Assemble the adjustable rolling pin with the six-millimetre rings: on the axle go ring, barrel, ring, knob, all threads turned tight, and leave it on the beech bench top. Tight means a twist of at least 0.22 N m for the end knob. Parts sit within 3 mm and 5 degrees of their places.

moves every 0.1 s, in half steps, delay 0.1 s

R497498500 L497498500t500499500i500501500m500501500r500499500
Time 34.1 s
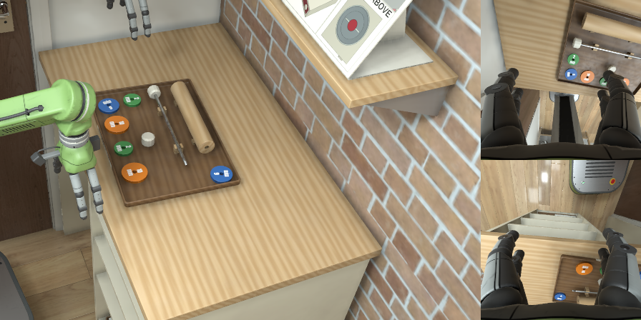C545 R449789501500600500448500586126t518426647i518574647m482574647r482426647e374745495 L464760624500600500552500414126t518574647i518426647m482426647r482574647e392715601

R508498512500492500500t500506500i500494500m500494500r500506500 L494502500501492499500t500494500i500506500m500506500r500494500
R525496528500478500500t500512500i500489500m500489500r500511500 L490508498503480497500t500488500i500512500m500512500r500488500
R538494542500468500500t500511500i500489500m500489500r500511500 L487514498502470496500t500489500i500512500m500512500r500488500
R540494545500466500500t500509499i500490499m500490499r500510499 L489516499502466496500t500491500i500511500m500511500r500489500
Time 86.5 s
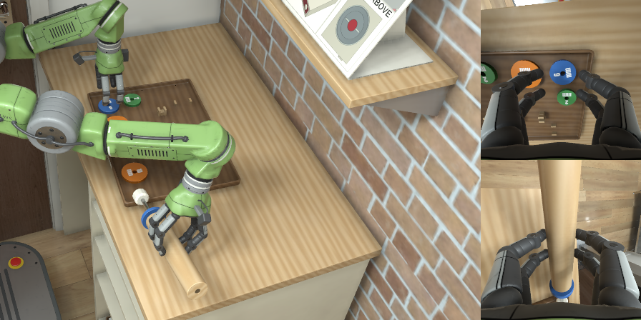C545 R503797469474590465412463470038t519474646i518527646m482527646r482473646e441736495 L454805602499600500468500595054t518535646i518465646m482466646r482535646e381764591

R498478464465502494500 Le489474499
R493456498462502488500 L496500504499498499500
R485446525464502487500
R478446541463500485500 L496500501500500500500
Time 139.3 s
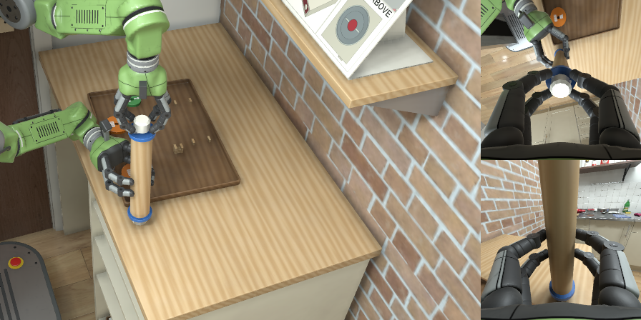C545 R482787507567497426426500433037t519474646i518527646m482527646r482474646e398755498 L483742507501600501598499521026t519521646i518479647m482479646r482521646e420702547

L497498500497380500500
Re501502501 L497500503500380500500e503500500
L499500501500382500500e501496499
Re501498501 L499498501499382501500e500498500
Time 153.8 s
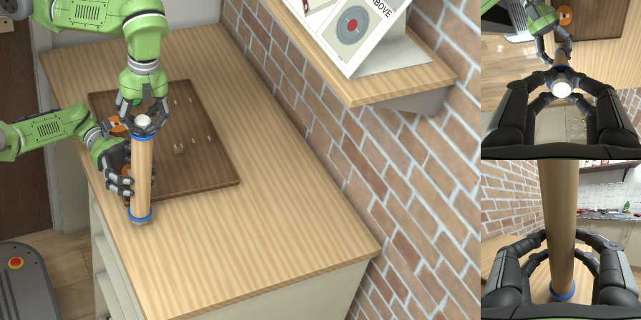C545 R482787507567497426426499433037t519474646i518527646m482527646r482474646e399755499 L483743506500600499599500516009t520512644i518487644m482493643r482509643e419697548

L497494503501556499500i501530482m501521487r501477487
L500494503501544499500i501530482m501521487r501477487e501500499
Re500500500 L500494503501542499500i500529483m500523486r500475485
L500494503501542499500
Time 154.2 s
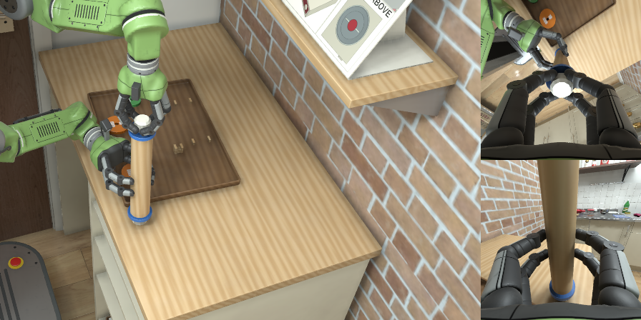C545 R482787507567497426426500433037t519473646i518527646m482527646r482474646e399756499 L483743507501600499597499474009t520512644i518487644m482493643r482509643e419697548

L497494503501540499500e500494500
L497494503501540499500e500504500
Re499500499 L497494503501542499500
L500494503501542499500e500496500
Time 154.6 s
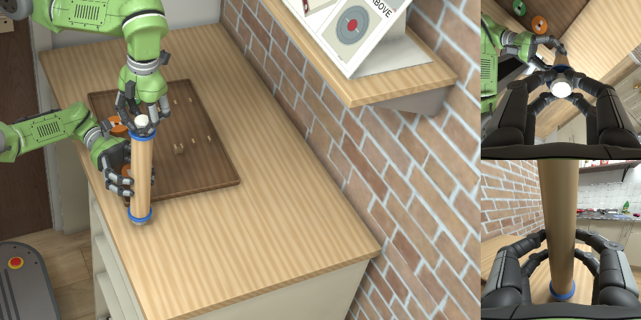C545 R482787507567497425425499433038t519473646i518527646m482527646r482474646e399756499 L483744507500600500585500448009t520512644i518487644m482494643r482509643e419697548

L500494503501542499500
Re497500497 L499494501501542499500e501502499
L499492501500542497500t497481490i500531483m500522486r500475485
L499492501499542499500
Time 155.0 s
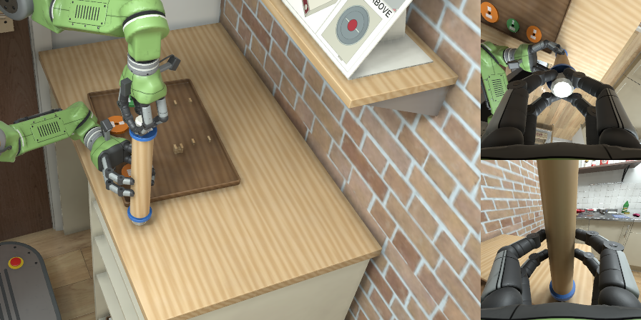C545 R482787507566497425425499434038t519473646i518527646m482527646r482473646e399755499 L483744507500600500566500425007t522510643i518488644m482497642r482507642e419697548

L499492501500540500500
L499492501501532499500
Re497498497 L499492501500522497500e499504499
L499492501500516497500e500508500
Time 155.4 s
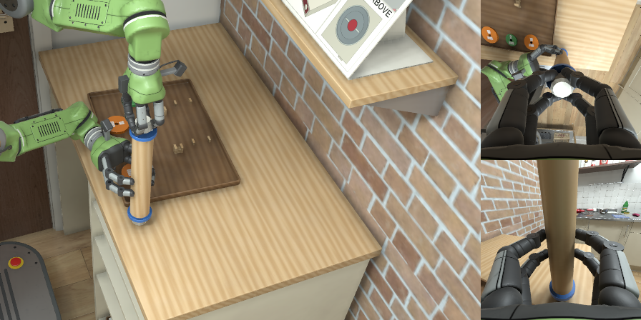C545 R482787507566497425425499434038t519473646i518527646m482527646r482473646e399755499 L483744507500600500546500411004t523507643i518487644m482499641r482507642e419696548

L499492501500516497500e500506500
L499492501500516497500e499500501
L499492501500514497500e499496501
L499492501500510497500e499496501
